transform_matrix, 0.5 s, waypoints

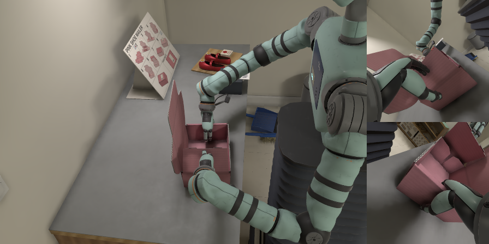R 415 -89 16, 0 -8 -100, 2 100 -8, 5, tips 12 30 104, 17 46 106, 4 49 104. L 381 176 123, 9 -42 -90, -17 89 -43, 57, tips 13 -4 105, 17 -74 105, 3 -75 105. Base. Camera 255 884 937, 20 -74 -64, -98 -19 -8
right matrix: -1.000 0.016 0.000 0.415 0.016 0.997 -0.080 -0.089 -0.002 -0.080 -0.997 0.016; gripper: 0.005; thumb: 0.012 0.030 0.104; index: 0.017 0.046 0.106; middle: 0.004 0.049 0.104
left matrix: -0.982 -0.167 0.089 0.381 -0.189 0.888 -0.419 0.176 -0.009 -0.429 -0.903 0.123; gripper: 0.057; thumb: 0.013 -0.004 0.105; index: 0.017 -0.074 0.105; middle: 0.003 -0.075 0.105
base: 0.000 0.000 0.000

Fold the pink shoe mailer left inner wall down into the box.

right matrix: -1.000 0.017 -0.001 0.416 0.017 0.996 -0.085 -0.091 -0.001 -0.085 -0.996 0.011; gripper: 0.000; thumb: 0.014 0.044 0.099; index: 0.017 0.035 0.101; middle: 0.003 0.043 0.102
left matrix: -0.991 -0.119 0.057 0.390 -0.132 0.911 -0.391 0.123 -0.005 -0.395 -0.919 0.093; gripper: 0.058; index: 0.017 -0.075 0.105; middle: 0.004 -0.075 0.105
